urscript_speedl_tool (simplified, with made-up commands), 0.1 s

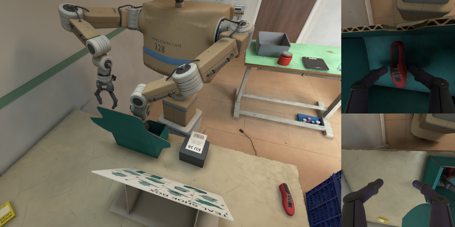R -360 568 654, -19 97 -12, 92 14 -37, 61, tips 0 -39 146, 0 38 147. L -194 704 539, -20 98 8, 91 22 -36, 43, tips 0 30 146, 0 -30 147. Base. Camera 735, -2 70 71, 100 3 0

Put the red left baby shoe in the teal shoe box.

right: speedl(in_tool([0.000, 0.000, 0.000, 0.00, 0.00, 0.00]), a=5)
right: rq_move(131)
right: set_thumb([0.000, 0.000, 0.000])
right: set_index([0.000, 0.000, 0.000])
left: speedl(in_tool([0.004, -0.046, -0.215, 0.00, 0.00, 0.00]), a=5)
left: rq_move(145)
left: set_thumb([0.000, 0.000, 0.000])
left: set_index([0.000, 0.000, 0.000])
set_base([0.000, 0.000, 0.00])
